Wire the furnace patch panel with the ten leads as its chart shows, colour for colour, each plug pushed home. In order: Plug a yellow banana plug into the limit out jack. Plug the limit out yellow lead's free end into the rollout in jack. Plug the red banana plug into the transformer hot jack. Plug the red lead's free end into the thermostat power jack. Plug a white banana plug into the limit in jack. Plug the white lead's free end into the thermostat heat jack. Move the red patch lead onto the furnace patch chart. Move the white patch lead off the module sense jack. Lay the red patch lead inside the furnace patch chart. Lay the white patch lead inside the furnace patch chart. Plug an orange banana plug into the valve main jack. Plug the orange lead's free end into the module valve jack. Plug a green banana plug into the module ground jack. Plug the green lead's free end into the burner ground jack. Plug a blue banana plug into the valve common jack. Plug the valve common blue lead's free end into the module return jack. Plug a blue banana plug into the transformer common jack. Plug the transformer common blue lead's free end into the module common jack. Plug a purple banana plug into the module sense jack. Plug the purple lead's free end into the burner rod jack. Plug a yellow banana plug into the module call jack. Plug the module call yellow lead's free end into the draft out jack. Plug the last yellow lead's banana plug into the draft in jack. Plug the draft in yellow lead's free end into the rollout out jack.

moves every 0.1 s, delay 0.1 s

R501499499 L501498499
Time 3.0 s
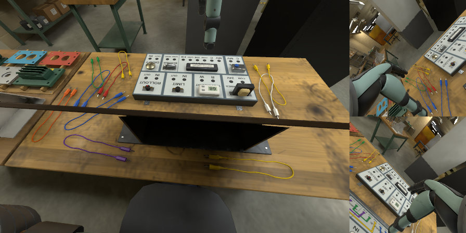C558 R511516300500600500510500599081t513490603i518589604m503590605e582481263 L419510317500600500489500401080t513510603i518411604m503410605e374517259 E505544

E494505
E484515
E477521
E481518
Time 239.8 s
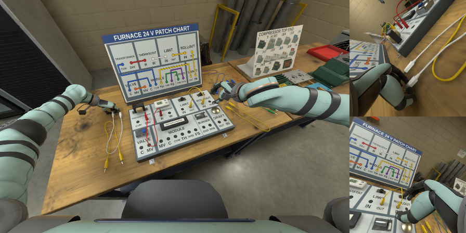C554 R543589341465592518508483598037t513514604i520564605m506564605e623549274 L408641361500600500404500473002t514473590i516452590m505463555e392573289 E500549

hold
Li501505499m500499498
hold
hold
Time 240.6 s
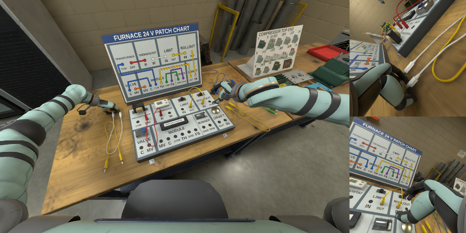C554 R543589341465592518508483598037t513514604i520564605m506564605e623549274 L408641361500600500404500473003t515473590i516452591m505462552e392572289 E500549

L500492499
L500487498
L501483498499499500500
L500477498498497499500
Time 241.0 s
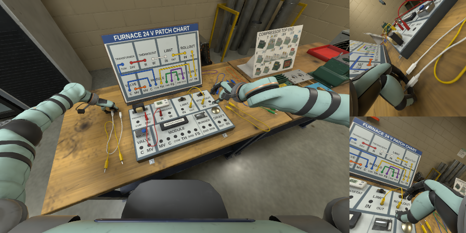C554 R543589341465592518508483598037t513514604i520564605m506564605e623549274 L408637361500600500404500473003t515473590i516452591m505462552e390571288 E500549

L500472498497494498500
L500467498495491497500
L500463498494488496500
L500461497493486496500
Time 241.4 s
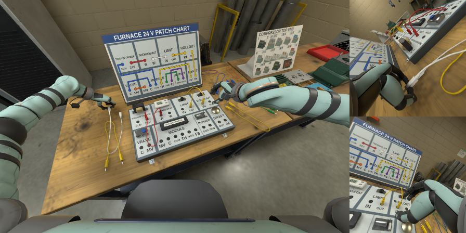C554 R543589341465592518507483598037t513514604i520564605m506564605e623549274 L408626360502600495407501464003t515473590i516453591m505462552e386565286 E500549

L500460497492486495500e492477497
L499459497492485494500
L499459497492484494500
L499459496492485494500
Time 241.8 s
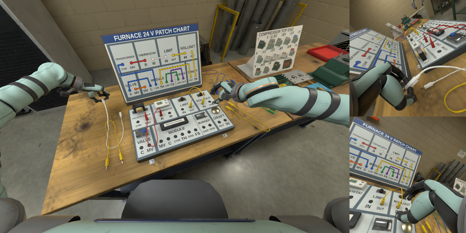C554 R543589341465592518508483598037t513514604i520564605m506564605e623549274 L408609359511598485417501444003t515473590i516453591m505462552e381555283 E500549

L499459496493485494500
L500460496494485493500e493488490
L499460496494485492500
L499460496494484492500
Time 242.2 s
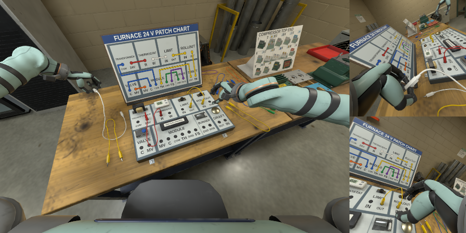C554 R543589341465592518507483598037t513514604i520564605m506564605e623549274 L408591358525595479433501426003t515473590i516453591m505462552e377547279 E500549

L499459496495484492500
L499460495495485491500
L499460495495485491500
L499460496496485491500
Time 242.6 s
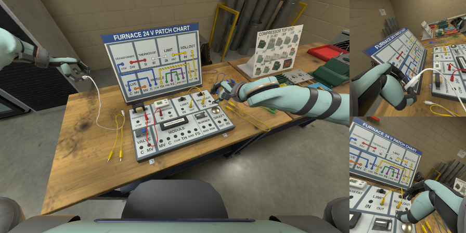C554 R543588341465592518507483598037t513514604i520564605m506564605e623549274 L407573356541589479453501412003t515473590i516453591m505462552e374539273 E500549

L500460495497485491500
L500460495498485491500
L499460495499484490500
L499460494499484490500
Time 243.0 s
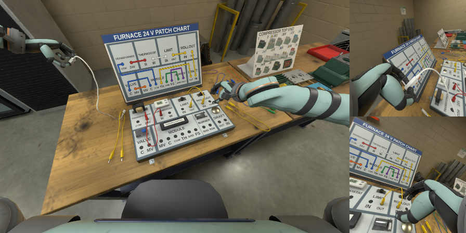C554 R543588341465592518507483598037t513514604i520564605m506564605e623549274 L407556355557581486475501403003t515473590i516453591m505462552e372533266 E500549

L500460494499485490500
L500460494500485490500i501506498
L500460494500485491500
L500460494501485491500
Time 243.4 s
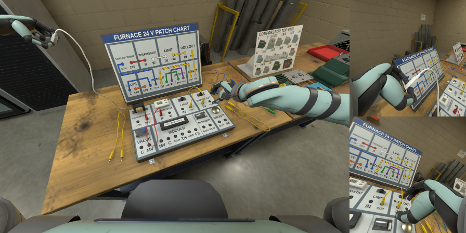C554 R543588341465592518507483598037t513514604i520564605m506564605e623549274 L407538354570571501500501400003t515473590i516452591m505462552e370527259 E500549

L500460495502485490500
L500460494503485490500
L500460494503484491500
L503462494503485492500
